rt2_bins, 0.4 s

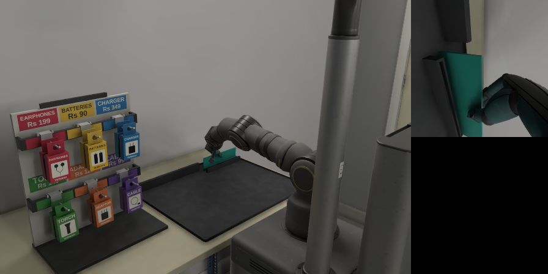R 689 -268 53, -1 -70 -71, 100 -1 0, 2, tips 13 31 105, 18 45 106, 4 45 106. Base. Camera -408 795 682, 70 -63 -34, -67 -74 0

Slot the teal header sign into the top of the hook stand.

0 128 129 154 126 128 133 255 131 147 117 127 115 120 128 124 124 128 128 128
